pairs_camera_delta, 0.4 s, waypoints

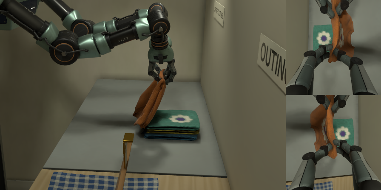R 73 -57 1377, 10 77 63, 100 -6 -8, 3, tips 0 -11 146, 12 7 148, -12 13 146. L 77 -93 1479, 7 100 -4, -99 7 8, 3, tips 0 7 146, 12 -9 148, -12 -16 146. Base. Camera 628, 2 -95 -33

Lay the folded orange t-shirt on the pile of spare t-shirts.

R: position x=+4 y=+3 z=+0 rotation rx=+0.0 ry=-0.1 rz=+0.1 grip=-3 thumb thumb_x=+0 thumb_y=+11 thumb_z=-4 index index_x=+0 index_y=-9 index_z=-4 middle middle_x=+0 middle_y=-4 middle_z=-1 | L: position x=+4 y=+2 z=+1 rotation rx=+0.0 ry=+0.0 rz=+0.0 grip=-3 thumb thumb_x=+0 thumb_y=-10 thumb_z=-4 index index_x=+0 index_y=+10 index_z=-5 middle middle_x=+0 middle_y=+5 middle_z=-2 | base forward=+0 left=+0 turn_left=+0.0
